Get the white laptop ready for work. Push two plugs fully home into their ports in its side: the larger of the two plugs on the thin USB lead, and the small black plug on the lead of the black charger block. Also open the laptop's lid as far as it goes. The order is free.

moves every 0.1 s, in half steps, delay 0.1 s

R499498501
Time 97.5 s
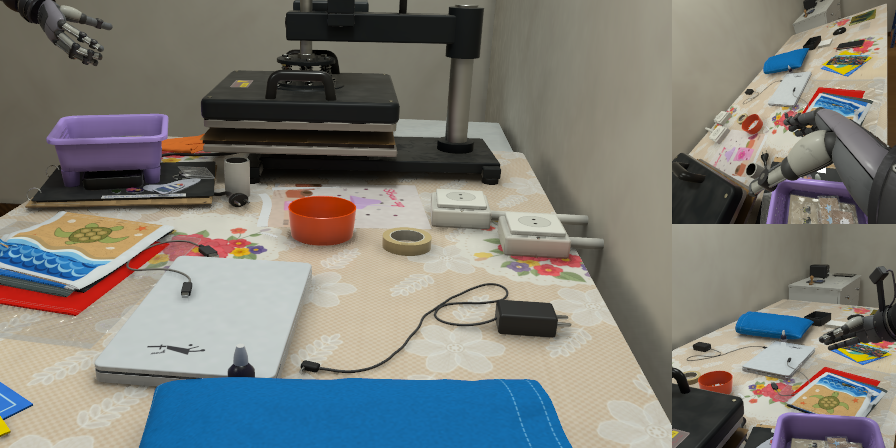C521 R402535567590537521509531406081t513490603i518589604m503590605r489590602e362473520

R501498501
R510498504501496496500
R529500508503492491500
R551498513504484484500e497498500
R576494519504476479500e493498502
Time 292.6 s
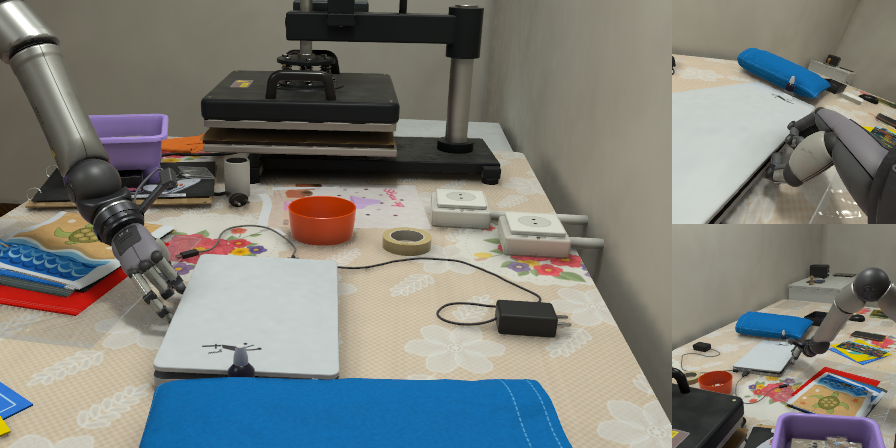C521 R457602454560580498520482404001t512521592i517532557m505537562r490587602e384516504

R497494500r497499501
Rr500500501
Rr502500501
hold
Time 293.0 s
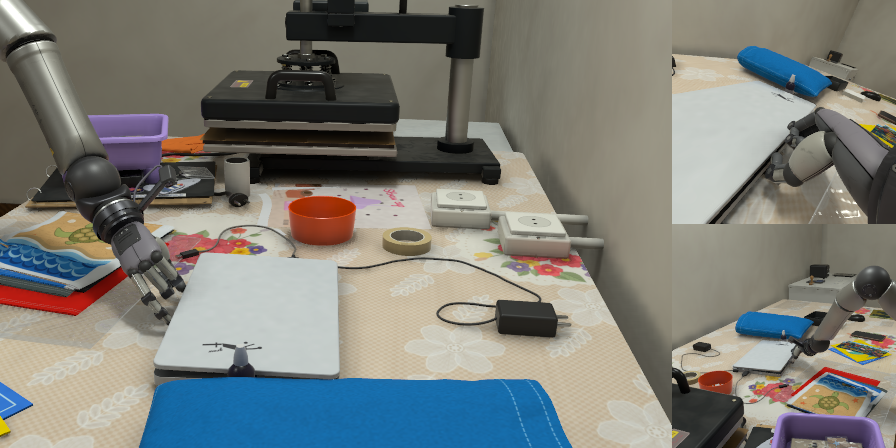C521 R457602454560580500520485403001t512521592i517532557m505537562r487587602e383515503

hold
Rr502500500
R499498501497500500500r503500500
R497500503494500500500r504500500
R499502504489500500500
R499500504486500500500
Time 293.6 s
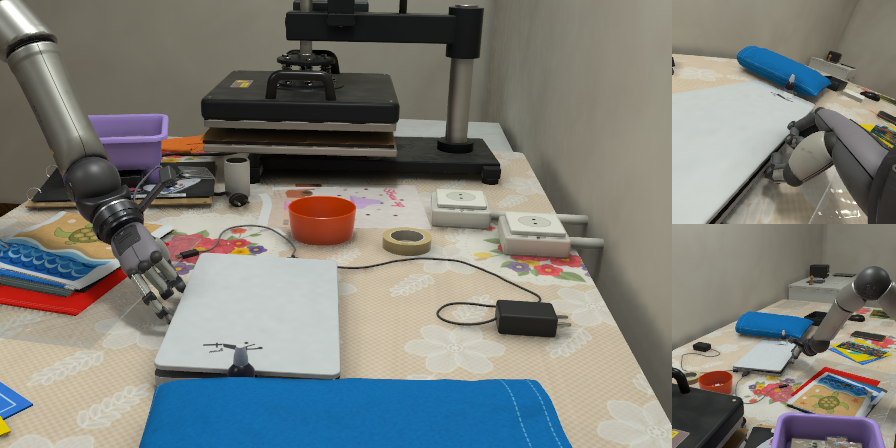C521 R457602454560580499520484403000t513521592i517532557m505537562r490587602e384516504

R499500504483500500500
R497498503487498499500r499500500
R499498501492496500500r498500500
R499498501r496500500
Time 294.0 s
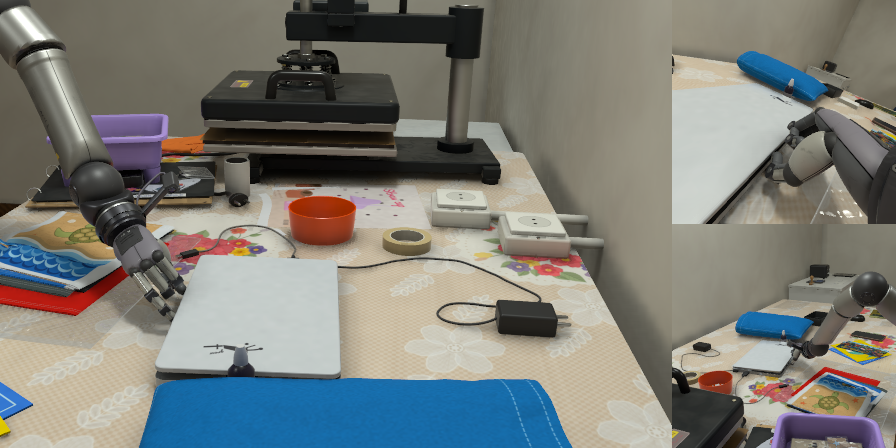C521 R457602454560580492520475405000t513522591i517532557m505537562r491587602e385519508

hold
Rr499500500
hold
Rr501500500
R499496501503498500500
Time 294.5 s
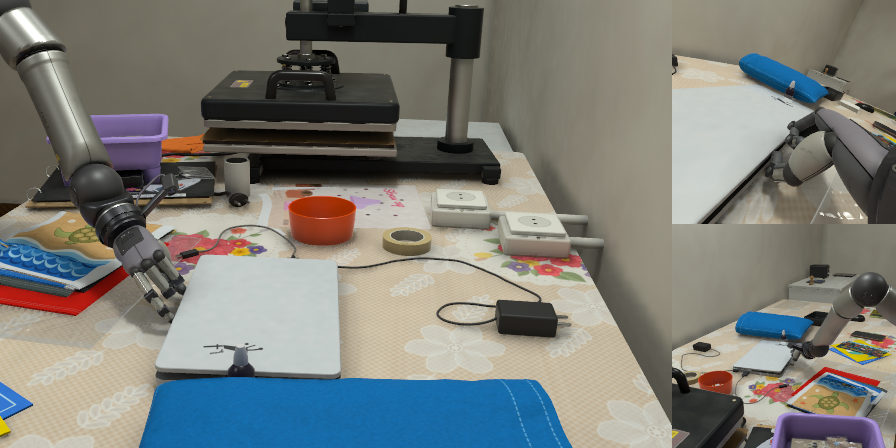C521 R457603454559580492522474406000t513522591i517532557m505537562r489587602e385519508

R499494501506498500500
R499494499508498500500
R499492499510498498500
hold
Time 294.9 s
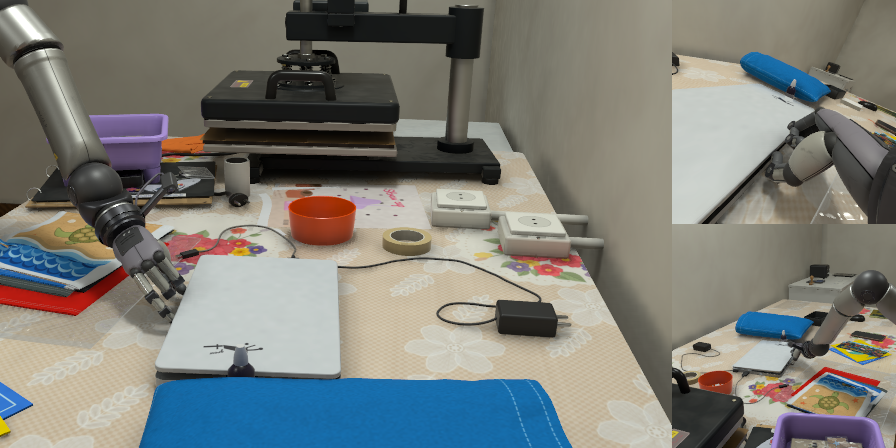C521 R457602454559580495523478405000t513522591i517532557m505537562r489587602e385517505

R497490500507498498500
R499490501507498498500
R499490501507498498500
R499492501506498500500
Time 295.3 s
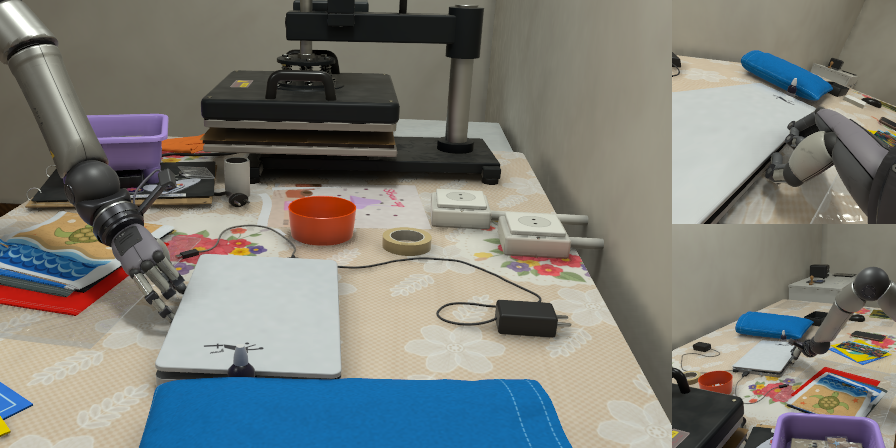C521 R457602454560580498523481405000t512521592i517532557m505537562r489587602e384516503

Rr501500500
hold
hold
R499494501503498500500
R500492500506498500500
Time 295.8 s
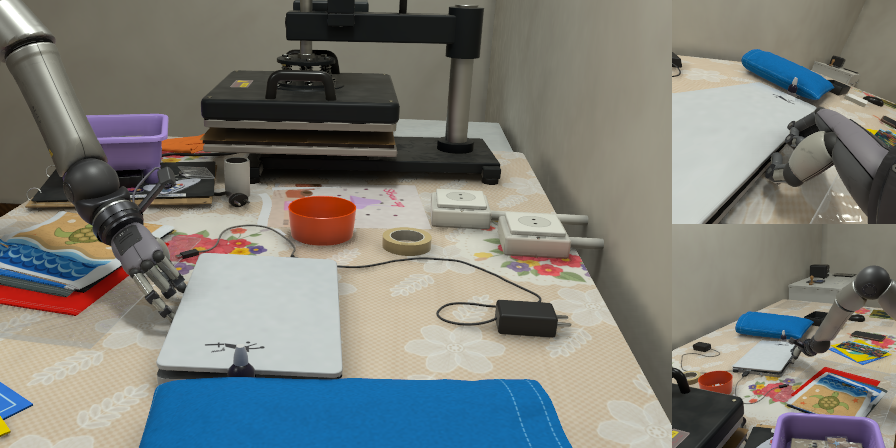C521 R457602454560580499523482404000t512521592i517532557m505537562r490587602e384515502

R500490500507498498500
R500490500507498498500
hold
R497490500
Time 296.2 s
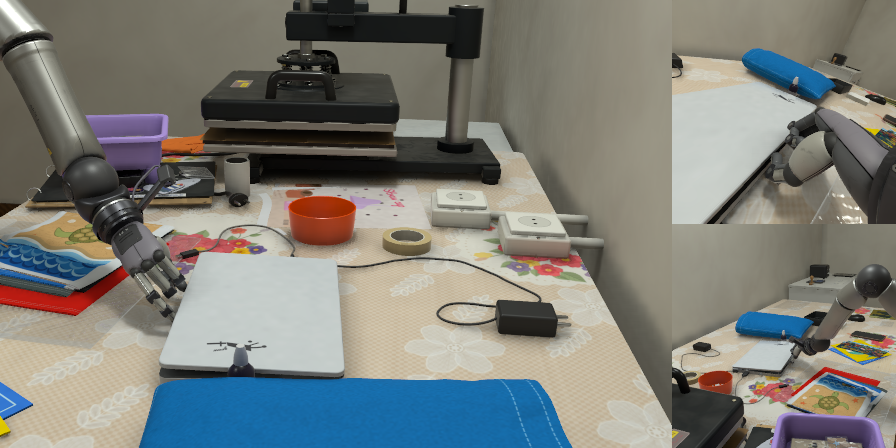C521 R458601454560580502524484404001t512521592i517532557m505537562r490587602e383514500

hold
R496492502503498500500
hold
hold
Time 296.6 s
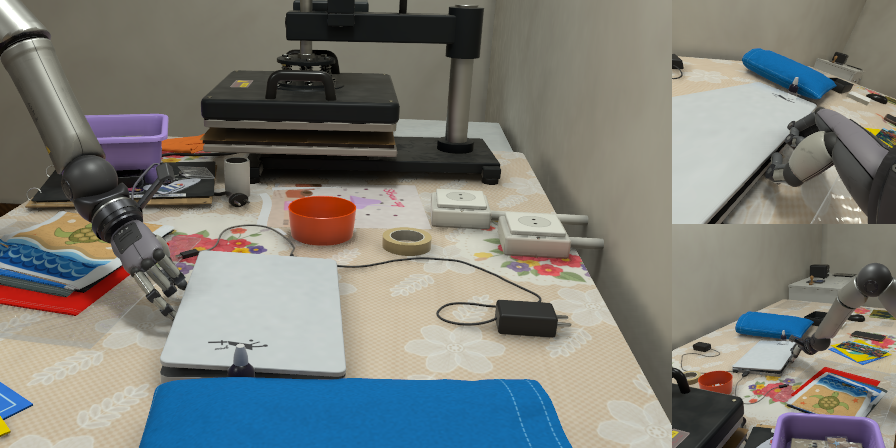C521 R458601454560580502524485404001t512521592i517532557m505537562r490588602e383514499

R499498501503500500500r499499500
R500506500500502500500
R500508500
hold
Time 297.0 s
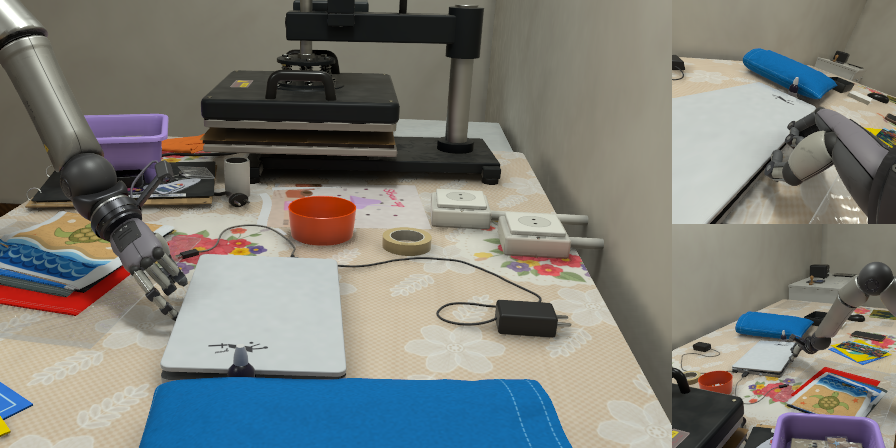C521 R458600454560580503524486404000t514523590i517532557m505537562r489586602e383513499

hold
hold
R489498500498500496500
R482500499498502493500
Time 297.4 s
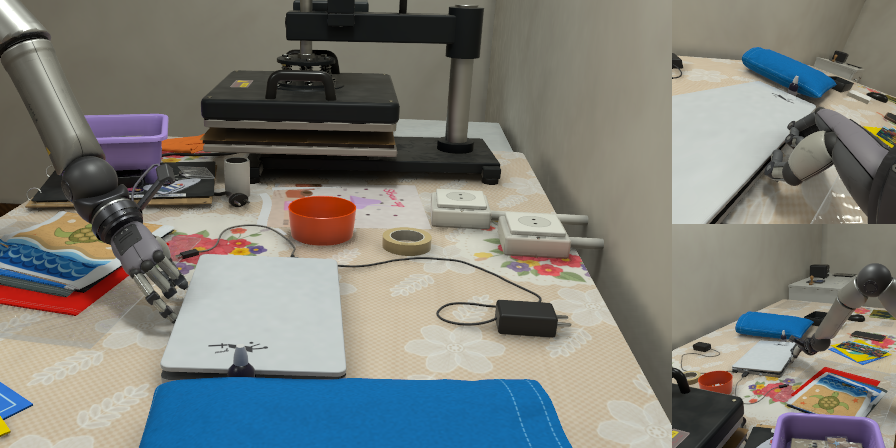C521 R458601454560580503524485404000t514523590i517532557m505537562r489586602e383514499

R480502498495502487500
R486502498494502483500
R493502499494504480500
R496502499494504478500
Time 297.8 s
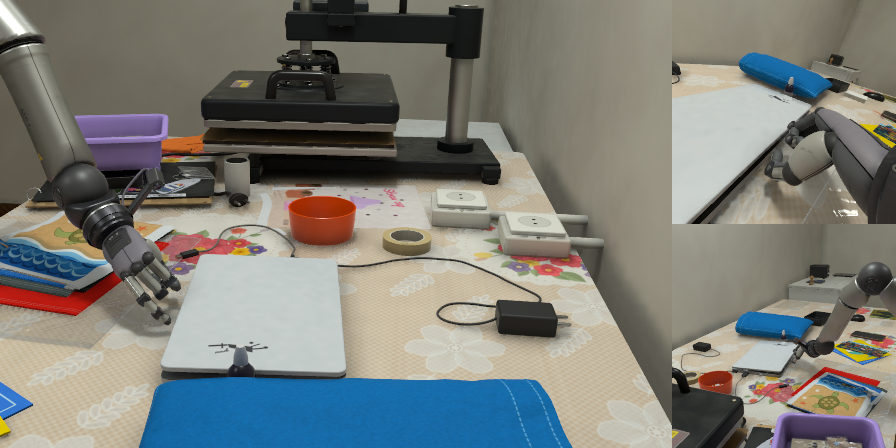C521 R455601454565576500522481404000t514523590i517532557m505537562r489586602e383514496

R497504500494504478500
R497504500492504476500
R497504500492504476500
R497504500492504476500
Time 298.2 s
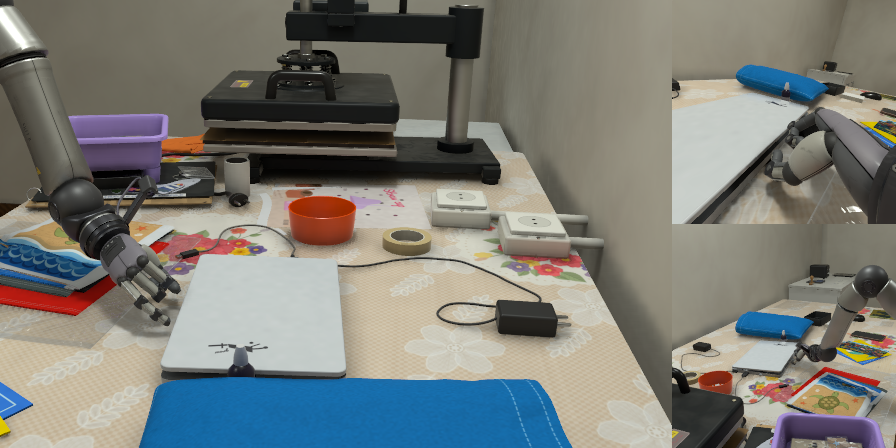C521 R455602453574567496517476404000t514523590i517532557m505537562r489586602e385516495

R497504500494502478500
R497504500495502479500
hold
hold
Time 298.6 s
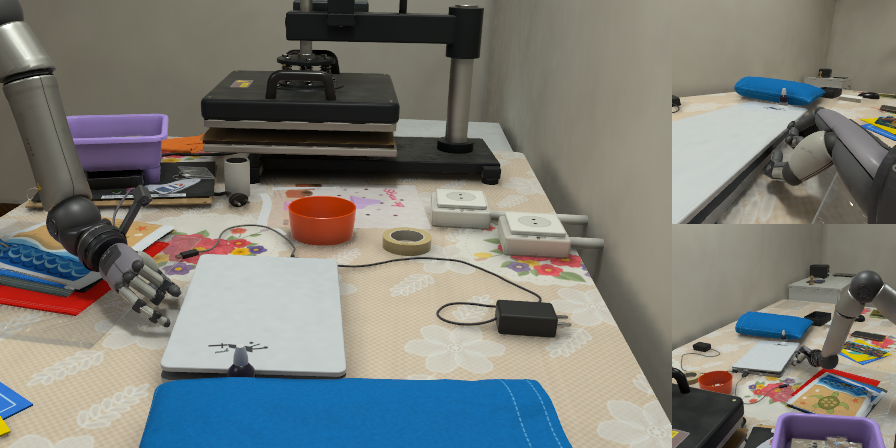C521 R455603453581558492512471405000t514523590i517532557m505537562r489586602e388520494

hold
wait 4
R499500499
R499502499
hold
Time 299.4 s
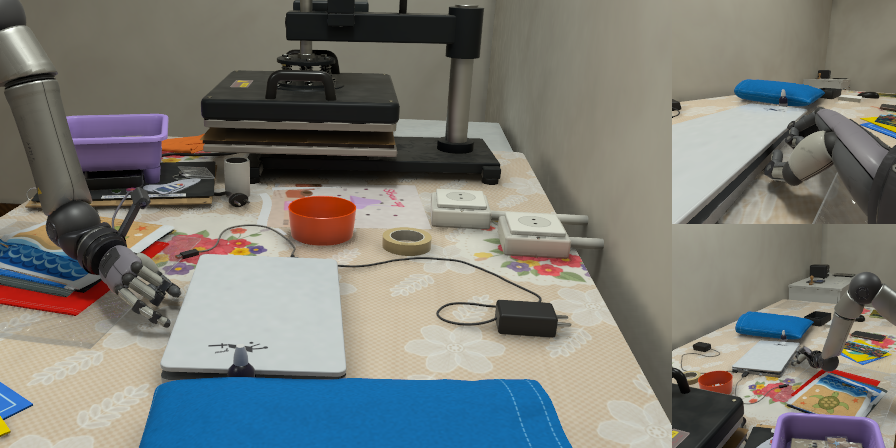C521 R456603453583556492511470405000t514523590i517532557m505537562r489586602e389521494

R500500500
hold
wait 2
Rr499514496
Rr498523490
